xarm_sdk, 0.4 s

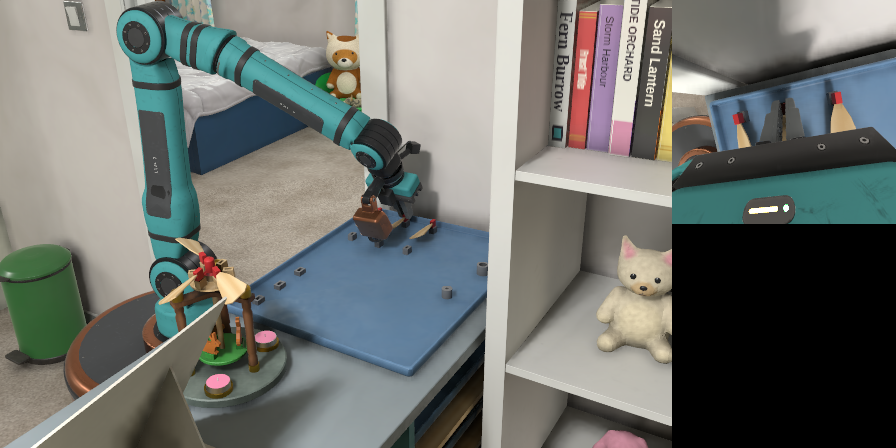R 580 202 821, 3 49 -87, 100 -7 0, 7. Camera 1266 -1148 1494, -49 76 -42, 85 52 -6
arm.set_servo_cartesian([579.7, 202.0, 820.5, -179.8, -29.5, 85.8])
arm.set_gripper_position(53)

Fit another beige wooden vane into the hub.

arm.set_servo_cartesian([579.9, 200.0, 836.9, -180.2, -29.3, 86.9])
arm.set_gripper_position(0)
